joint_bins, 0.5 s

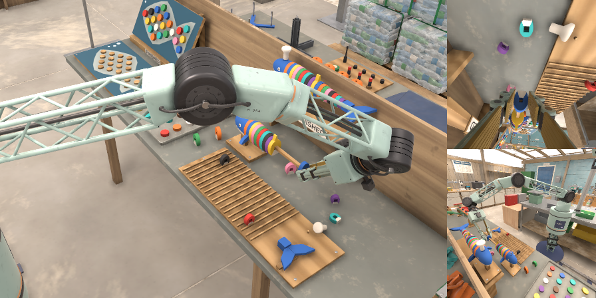R joints 59 72 47 37 87 49, 687 -710 101, 34 61 -71, -87 49 0, 34. Torso joints 187. Base. Camera -346 -917 1027, 70 33 -63, 43 -90 0

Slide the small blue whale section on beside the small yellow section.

118 117 157 134 110 125 39 128 128 128 128
